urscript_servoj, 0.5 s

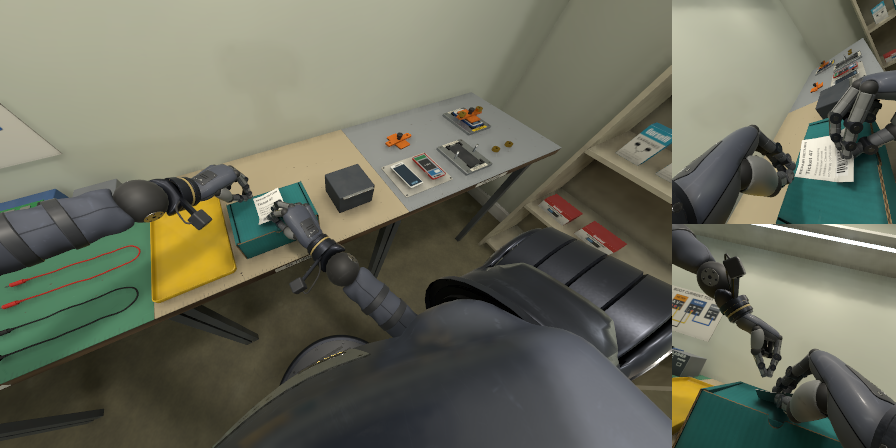R joints -17 6 -22 122 -39 -9 53, 479 -48 106, 78 41 -47, 54 -7 84, 0, tips 14 41 123, 23 50 125, 6 54 125, -10 43 56, -22 42 51. L joints 92 36 -111 102 60 -14 31, 564 -4 129, 19 -31 -93, -49 79 -37, 0, tips 15 -41 124, 23 -51 126, 7 -50 125, -10 -41 61, -21 -40 55. Torso joints 670. Base. Camera 113 -33 569, 49 -26 -83, -47 -88 0
servoj([-0.2898, 0.1073, -0.3832, 2.1300, -0.6814, -0.1555, 0.9324]) # right
rq_move(255) # right
set_thumb([0.014, 0.041, 0.123]) # right
set_index([0.023, 0.050, 0.125]) # right
set_middle([0.006, 0.054, 0.125]) # right
set_ring([-0.010, 0.043, 0.056]) # right
set_little([-0.022, 0.042, 0.051]) # right
servoj([1.6105, 0.6314, -1.9288, 1.7752, 1.0451, -0.2449, 0.5469]) # left
rq_move(255) # left
set_thumb([0.015, -0.041, 0.124]) # left
set_index([0.023, -0.051, 0.126]) # left
set_middle([0.007, -0.050, 0.125]) # left
set_ring([-0.010, -0.041, 0.061]) # left
set_little([-0.021, -0.040, 0.055]) # left
set_torso([0.670])
set_base([0.000, 0.000, 0.0000])

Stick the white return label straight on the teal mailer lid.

set_thumb([0.015, 0.052, 0.119]) # right
set_index([0.021, 0.043, 0.122]) # right
set_middle([0.006, 0.050, 0.123]) # right
set_little([-0.021, 0.042, 0.051]) # right
servoj([1.4491, 0.5103, -1.8046, 1.6769, 0.8840, -0.3182, 0.6214]) # left
set_thumb([0.015, -0.044, 0.123]) # left
set_index([0.023, -0.049, 0.125]) # left
set_middle([0.006, -0.048, 0.124]) # left
set_base([0.000, 0.000, 0.0003])
